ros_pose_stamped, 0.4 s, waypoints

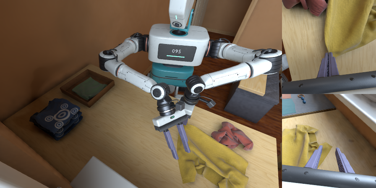R 641 52 118, 57 44 -70, 61 -79 0, 47. L 437 88 42, 2 5 -100, 95 -31 0, 2. Base. Camera 906 -62 690, -69 -13 -71, -18 98 0
right_pose: {position: {x: 0.6406, y: 0.0523, z: 0.1175}, orientation: {x: -0.873, y: -0.295, z: -0.368, w: 0.126}}
right_gripper: {position: 0.0469}
left_pose: {position: {x: 0.4369, y: 0.0875, z: 0.0421}, orientation: {x: -0.809, y: -0.587, z: -0.022, w: 0.016}}
left_gripper: {position: 0.0020}
base: {forward: 0.0000, left: 0.0000, turn_left: 0.000}

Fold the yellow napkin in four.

right_pose: {position: {x: 0.6383, y: 0.0648, z: 0.1057}, orientation: {x: -0.903, y: -0.272, z: -0.319, w: 0.099}}
right_gripper: {position: 0.0439}
left_pose: {position: {x: 0.3934, y: 0.0708, z: 0.0612}, orientation: {x: -0.821, y: -0.570, z: -0.024, w: 0.018}}
left_gripper: {position: 0.0000}
